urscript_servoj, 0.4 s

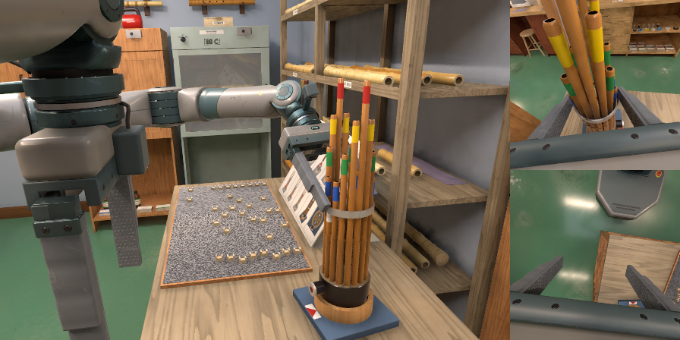R joints 111 50 -88 124 -68 97 -104, 469 -231 277, 0 0 -100, 0 100 0, 128. L joints 89 28 -85 67 -55 52 -49, 806 24 242, 21 -79 -58, -97 -26 0, 90. Torso joints 617. Base. Camera 567 -526 489, 13 94 -31, 99 -14 -3
servoj([1.9414, 0.8665, -1.5347, 2.1559, -1.1939, 1.6988, -1.8228]) # right
rq_move(0) # right
servoj([1.5616, 0.4868, -1.4812, 1.1633, -0.9588, 0.9132, -0.8478]) # left
rq_move(76) # left
set_torso([0.617])
set_base([0.000, 0.000, 0.0000])

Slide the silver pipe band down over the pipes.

servoj([1.4995, 0.4875, -1.4809, 1.1656, -0.9751, 0.8755, -0.8853]) # left
rq_move(96) # left
